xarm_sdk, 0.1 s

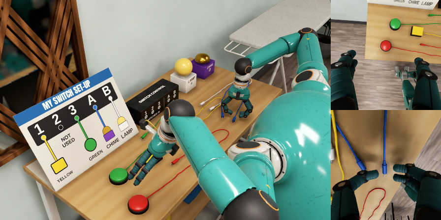R 360 -262 805, -3 10 -99, -95 -31 0, 28, tips 0 -23 129, 12 22 130, -12 22 130. L 327 351 1024, 40 1 -92, 1 -100 -1, 126, tips 0 75 145, 12 -74 147, -12 -74 147. Base. Camera -132 873 1725, 49 -63 -60, -79 -61 -1
right.set_servo_cartesian([359.5, -262.3, 805.1, -179.8, 5.8, -72.1])
right.set_gripper_position(189)
right.move_thumb(0.0, -23.1, 129.0)
right.move_index(11.5, 22.1, 130.3)
right.move_middle(-11.5, 22.1, 130.3)
left.set_servo_cartesian([326.7, 350.8, 1023.8, -179.4, -23.3, 0.1])
left.set_gripper_position(850)
left.move_thumb(0.0, 75.1, 145.5)
left.move_index(11.5, -74.1, 146.5)
left.move_middle(-11.5, -74.1, 146.5)
base.move(0.0, 0.0, 0.0)

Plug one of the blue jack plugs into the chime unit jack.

right.set_servo_cartesian([359.3, -263.7, 800.1, -179.8, 5.8, -71.6])
right.set_gripper_position(203)
right.move_thumb(0.0, -24.1, 129.0)
right.move_index(11.5, 23.2, 130.2)
right.move_middle(-11.5, 23.2, 130.2)
base.move(-0.1, 0.0, 0.0)
